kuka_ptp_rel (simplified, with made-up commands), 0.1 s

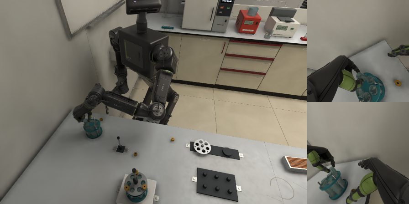R joints -5 9 -53 115 -68 -65 136, 414 -6 56, 79 48 -37, 56 -81 16, 96, tips 15 -12 123, 21 106 124, 4 106 125, -13 107 122, -28 104 102. L joints 54 27 -50 99 53 -76 9, 527 59 109, 1 0 -100, -72 69 -1, 9, tips 15 -30 124, 15 -65 125, 7 -45 63, -10 -43 56, -22 -42 51. Torso joints 450. Base. Camera 726 740 824, -54 -49 -69, -68 73 1

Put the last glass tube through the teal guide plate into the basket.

L: PTP_REL {A1 -0.54, A2 -0.01, A3 -0.21, A4 -0.22, A5 -0.40, A6 0.63, A7 -0.16}
L: GRIP(0.0)
